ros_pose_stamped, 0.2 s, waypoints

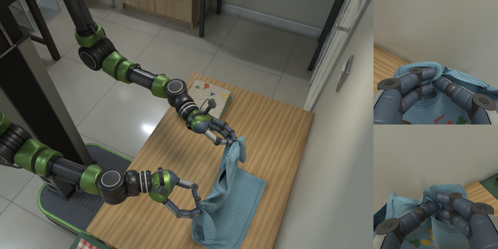R 696 -127 1008, 94 0 -34, -14 -91 -38, 0, tips 0 -5 141, 12 8 144, -12 6 144. L 696 115 1008, 94 0 -34, 14 -91 38, 0, tips 0 5 141, 12 -8 144, -12 -7 144. Base. Camera 806 -412 1805, -26 53 -81, 90 44 -1
right_pose: {position: {x: 0.6961, y: -0.1271, z: 1.0077}, orientation: {x: -0.802, y: 0.171, z: -0.561, w: 0.117}}
right_gripper: {position: 0.0000}
right_thumb: {thumb_x: 0.0000, thumb_y: -0.0050, thumb_z: 0.1411}
right_index: {index_x: 0.0115, index_y: 0.0075, index_z: 0.1443}
right_middle: {middle_x: -0.0115, middle_y: 0.0064, middle_z: 0.1441}
left_pose: {position: {x: 0.6958, y: 0.1149, z: 1.0079}, orientation: {x: 0.802, y: 0.173, z: 0.560, w: 0.118}}
left_gripper: {position: 0.0000}
left_thumb: {thumb_x: 0.0000, thumb_y: 0.0053, thumb_z: 0.1411}
left_index: {index_x: 0.0115, index_y: -0.0076, index_z: 0.1442}
left_middle: {middle_x: -0.0115, middle_y: -0.0066, middle_z: 0.1440}
base: {forward: 0.0000, left: 0.0000, turn_left: 0.000}

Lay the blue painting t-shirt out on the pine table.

right_pose: {position: {x: 0.6616, y: -0.1278, z: 0.9769}, orientation: {x: -0.802, y: 0.171, z: -0.561, w: 0.116}}
right_thumb: {thumb_x: 0.0000, thumb_y: 0.0156, thumb_z: 0.1289}
right_index: {index_x: 0.0115, index_y: -0.0115, index_z: 0.1343}
right_middle: {middle_x: -0.0115, middle_y: -0.0112, middle_z: 0.1348}
left_pose: {position: {x: 0.6614, y: 0.1142, z: 0.9771}, orientation: {x: 0.802, y: 0.173, z: 0.560, w: 0.118}}
left_thumb: {thumb_x: 0.0000, thumb_y: -0.0155, thumb_z: 0.1282}
left_index: {index_x: 0.0115, index_y: 0.0112, index_z: 0.1350}
left_middle: {middle_x: -0.0115, middle_y: 0.0110, middle_z: 0.1347}
base: {forward: 0.0000, left: -0.0002, turn_left: 0.000}
